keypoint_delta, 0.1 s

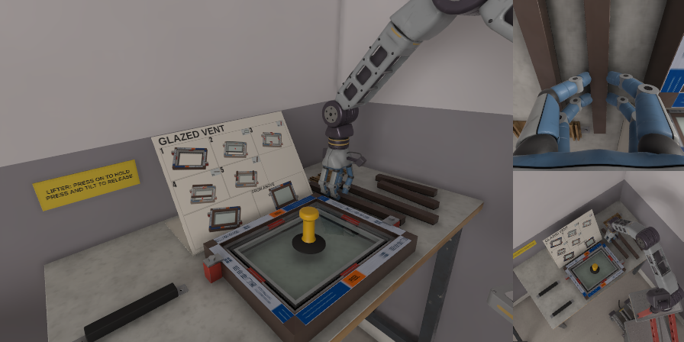R 228 407 799, 0 100 0, -78 0 -63, 19, tips 19 -17 146, 18 18 146, -18 18 146, -18 -17 145. Base. Camera 429, -2 37 93, 100 6 0

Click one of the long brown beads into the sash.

R500486500489499490511499510t500524488i500465481m500465481r500533482 B500500500
